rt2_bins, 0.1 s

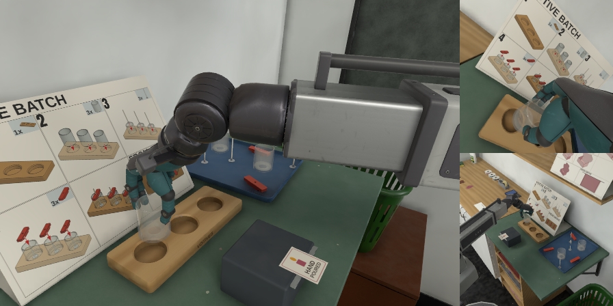R 740 -51 110, 0 -1 -100, 88 -48 0, 49, tips 15 14 122, 24 78 123, 6 79 123, -8 28 65, -17 31 56. Camera 544 349 426, 15 -89 -43, -98 -19 5

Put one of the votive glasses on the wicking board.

0 128 130 128 128 128 128 160 128 128 128 128 128 128 128 128 128 128 128 128 128 128 128
